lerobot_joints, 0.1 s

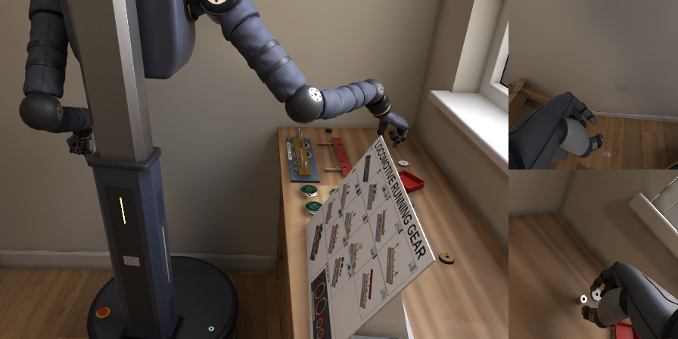R joints -26 40 38 83 24 -55 40, 283 -721 823, 0 0 -100, 41 -91 0, 17, tips 15 25 125, 15 70 125, 6 44 74, -10 40 66, -22 39 60. L joints -46 -8 11 114 -27 -39 50, 204 317 707, 0 0 -100, -70 -72 0, 10, tips 15 -29 124, 15 -64 126, 6 -44 74, -10 -40 66, -22 -39 59. Torso joints 779. Base. Camera -1017 -492 1418, 86 14 -49, 17 -99 1
{"right_j1.pos": -26.0, "right_j2.pos": 40.4, "right_j3.pos": 38.2, "right_j4.pos": 82.5, "right_j5.pos": 24.1, "right_j6.pos": -55.3, "right_j7.pos": 40.4, "right_grip.pos": 17, "right_thumb_x.pos": 15.2, "right_thumb_y.pos": 24.8, "right_thumb_z.pos": 124.9, "right_index_x.pos": 15.3, "right_index_y.pos": 69.6, "right_index_z.pos": 125.5, "right_middle_x.pos": 6.4, "right_middle_y.pos": 43.6, "right_middle_z.pos": 74.1, "right_ring_x.pos": -10.3, "right_ring_y.pos": 40.3, "right_ring_z.pos": 65.6, "right_little_x.pos": -21.6, "right_little_y.pos": 39.0, "right_little_z.pos": 59.7, "left_j1.pos": -45.6, "left_j2.pos": -7.9, "left_j3.pos": 11.1, "left_j4.pos": 114.0, "left_j5.pos": -26.9, "left_j6.pos": -39.2, "left_j7.pos": 49.8, "left_grip.pos": 10, "left_thumb_x.pos": 14.8, "left_thumb_y.pos": -29.0, "left_thumb_z.pos": 124.1, "left_index_x.pos": 15.0, "left_index_y.pos": -64.2, "left_index_z.pos": 125.6, "left_middle_x.pos": 6.0, "left_middle_y.pos": -43.7, "left_middle_z.pos": 74.5, "left_ring_x.pos": -10.0, "left_ring_y.pos": -40.3, "left_ring_z.pos": 66.0, "left_little_x.pos": -21.6, "left_little_y.pos": -38.8, "left_little_z.pos": 59.5, "t1.pos": 779.4, "forward.pos": 0.0, "left.pos": 0.0, "turn_left.pos": 0.0}

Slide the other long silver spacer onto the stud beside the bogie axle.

{"right_j1.pos": -25.8, "right_j2.pos": 40.0, "right_j3.pos": 37.9, "right_j4.pos": 82.3, "right_j5.pos": 23.4, "right_j6.pos": -54.9, "right_j7.pos": 40.6, "right_grip.pos": 17, "right_thumb_x.pos": 15.3, "right_thumb_y.pos": 24.7, "right_thumb_z.pos": 124.9, "right_index_x.pos": 15.3, "right_index_y.pos": 69.6, "right_index_z.pos": 125.4, "right_middle_x.pos": 6.3, "right_middle_y.pos": 43.6, "right_middle_z.pos": 74.2, "right_ring_x.pos": -10.4, "right_ring_y.pos": 40.2, "right_ring_z.pos": 65.1, "right_little_x.pos": -21.3, "right_little_y.pos": 39.0, "right_little_z.pos": 59.8, "left_j1.pos": -45.7, "left_j2.pos": -8.0, "left_j3.pos": 11.1, "left_j4.pos": 114.0, "left_j5.pos": -26.9, "left_j6.pos": -39.1, "left_j7.pos": 49.8, "left_grip.pos": 10, "left_thumb_x.pos": 14.8, "left_thumb_y.pos": -28.5, "left_thumb_z.pos": 124.2, "left_index_x.pos": 15.2, "left_index_y.pos": -63.9, "left_index_z.pos": 124.7, "left_middle_x.pos": 5.9, "left_middle_y.pos": -43.7, "left_middle_z.pos": 73.7, "left_ring_x.pos": -10.0, "left_ring_y.pos": -40.3, "left_ring_z.pos": 66.1, "left_little_x.pos": -21.3, "left_little_y.pos": -39.1, "left_little_z.pos": 59.0, "t1.pos": 779.4, "forward.pos": 0.0, "left.pos": 0.0, "turn_left.pos": 0.0}
